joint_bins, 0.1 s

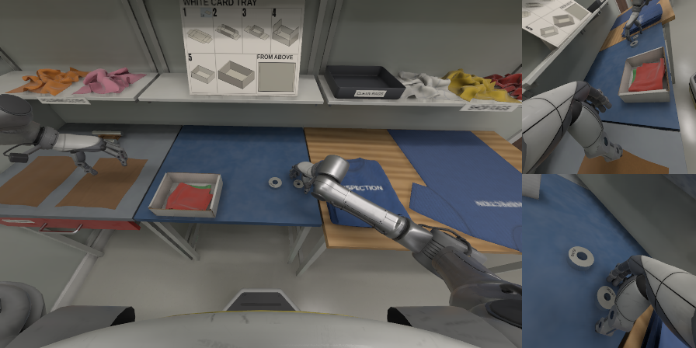R joints 25 41 -45 116 25 -67 36, 589 -165 16, 2 0 -100, 91 42 2, 77, tips 11 4 134, 25 97 136, 7 97 135, -11 98 132. L joints 59 97 -73 94 135 -50 -62, 544 542 172, 0 0 -100, -58 82 0, 75, tips 11 -6 134, 25 -96 135, 7 -97 135, -11 -97 132. Torso joints 716. Base. Head 0 50. Camera 131 2 630, 64 0 -77, 0 -100 0

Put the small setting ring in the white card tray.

128 128 128 128 128 128 128 175 129 130 128 128 124 128 128 126 128 128 126 128 128 128 128 128 128 128 128 183 128 128 128 128 128 128 128 128 128 128 128 128 128 128 128 128 128 128
